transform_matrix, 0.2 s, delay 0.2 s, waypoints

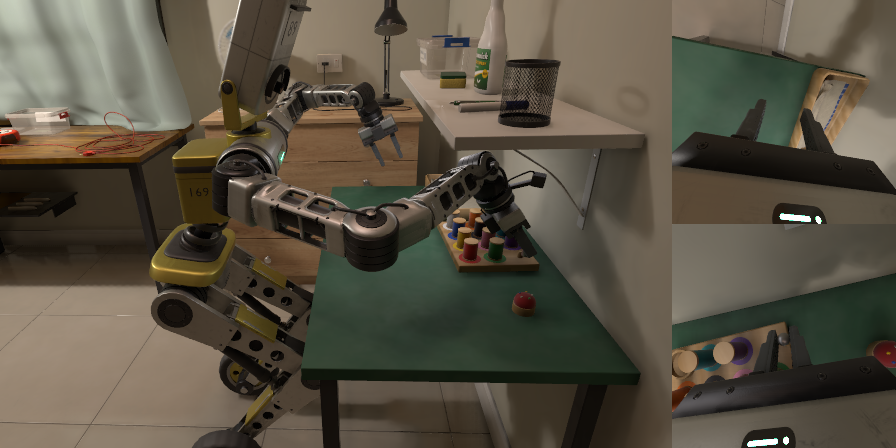R 633 -212 777, 57 -3 -82, -5 -100 0, 17. L 408 294 830, 42 -3 -91, 90 -6 42, 49. Base. Camera 246 -1012 1212, -1 91 -42, 100 0 -3
right matrix: 0.818 -0.047 0.573 0.633 -0.038 -0.999 -0.028 -0.212 0.574 0.002 -0.819 0.777; gripper: 0.017
left matrix: 0.065 0.904 0.421 0.408 0.998 -0.060 -0.026 0.294 0.001 0.422 -0.906 0.830; gripper: 0.049
base: 0.000 0.000 0.000

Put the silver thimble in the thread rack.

right matrix: 0.818 -0.055 0.573 0.635 -0.043 -0.998 -0.034 -0.187 0.574 0.003 -0.819 0.778; gripper: 0.013
left matrix: 0.065 0.902 0.427 0.409 0.998 -0.060 -0.026 0.294 0.002 0.428 -0.904 0.830
